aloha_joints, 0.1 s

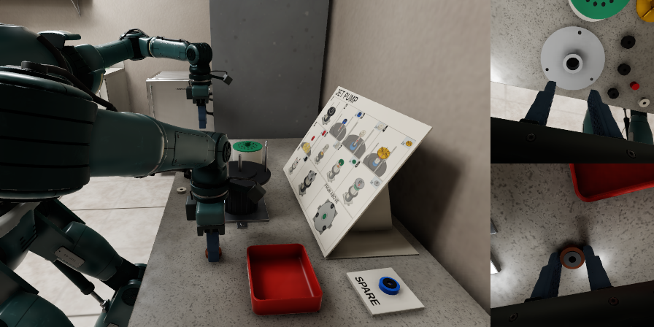R joints 95 36 -114 106 -92 68 -111, 429 -137 16, 1 1 -100, 1 -100 -1, 31. L joints 119 73 -118 117 98 -86 43, 384 332 140, 0 0 -100, 1 -100 0, 44. Torso joints 324. Base. Camera 458 -615 404, 6 92 -40, 100 -7 0
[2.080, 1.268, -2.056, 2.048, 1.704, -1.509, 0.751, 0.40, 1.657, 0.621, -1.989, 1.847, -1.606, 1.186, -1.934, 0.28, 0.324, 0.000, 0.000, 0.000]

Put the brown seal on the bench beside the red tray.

[2.080, 1.268, -2.056, 2.047, 1.705, -1.509, 0.750, 0.40, 1.652, 0.619, -1.990, 1.843, -1.609, 1.183, -1.934, 0.00, 0.324, 0.000, 0.000, 0.000]
